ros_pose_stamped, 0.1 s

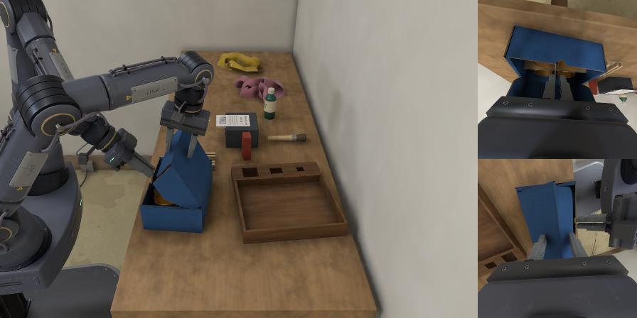R 490 -80 192, -21 6 -98, -94 25 22, 46. L 405 -58 118, 68 -7 -73, 11 99 0, 9. Base. Camera 483 -943 772, 15 80 -58, 99 -17 2
right_pose: {position: {x: 0.4901, y: -0.0796, z: 0.1919}, orientation: {x: 0.605, y: -0.789, z: -0.090, w: 0.065}}
right_gripper: {position: 0.0460}
left_pose: {position: {x: 0.4050, y: -0.0581, z: 0.1182}, orientation: {x: 0.050, y: 0.929, z: -0.020, w: 0.365}}
left_gripper: {position: 0.0087}
base: {forward: 0.0000, left: 0.0000, turn_left: 0.000}

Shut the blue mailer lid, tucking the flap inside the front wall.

right_pose: {position: {x: 0.4902, y: -0.0797, z: 0.1912}, orientation: {x: 0.604, y: -0.789, z: -0.089, w: 0.065}}
right_gripper: {position: 0.0450}
left_pose: {position: {x: 0.3841, y: -0.0324, z: 0.1318}, orientation: {x: 0.054, y: 0.933, z: -0.023, w: 0.356}}
left_gripper: {position: 0.0093}
